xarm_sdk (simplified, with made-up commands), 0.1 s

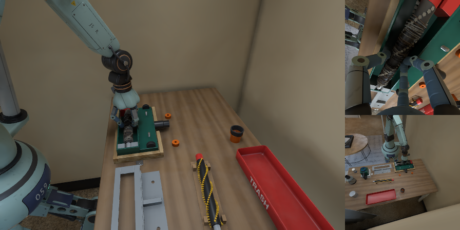R 318 200 52, 6 0 -100, 99 13 6, 20, tips 0 -36 146, 6 7 145, -4 7 146. Base. Camera 455 -423 517, 3 82 -57, 100 -4 -1
arm.set_servo_cartesian([318.5, 199.8, 51.9, 176.6, 0.2, 97.6])
arm.set_gripper_position(118)
arm.move_thumb(0.0, -36.2, 146.3)
arm.move_index(6.4, 6.8, 145.3)
arm.move_middle(-4.5, 6.8, 145.7)
base.move(0.0, 0.0, 0.0)

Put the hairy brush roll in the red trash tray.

arm.set_servo_cartesian([319.3, 199.3, 56.9, 176.6, 0.2, 97.6])
arm.set_gripper_position(107)
arm.move_thumb(0.0, -11.0, 137.7)
arm.move_index(-15.9, -10.0, 127.0)
arm.move_middle(18.6, -10.1, 126.0)
